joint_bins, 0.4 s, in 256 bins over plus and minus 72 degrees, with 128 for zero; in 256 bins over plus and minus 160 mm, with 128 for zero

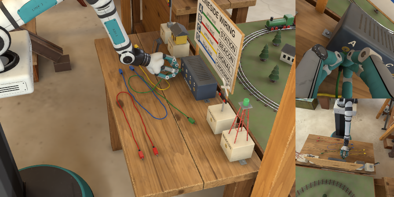R joints -14 62 99 23 -45 102, 768 113 48, 89 -5 -45, -21 -93 -30, 6, tips 0 -11 141, 4 -2 138, 6 7 140, -2 13 142, -11 -10 142. Torso joints 753. Base. Camera 293 -1124 997, 20 73 -65, 96 -27 0

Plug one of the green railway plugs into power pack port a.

128 129 127 128 127 128 17 128 128 128 128 128 128 128 128 128 128 128 128 128 128 128 128 128 128 128
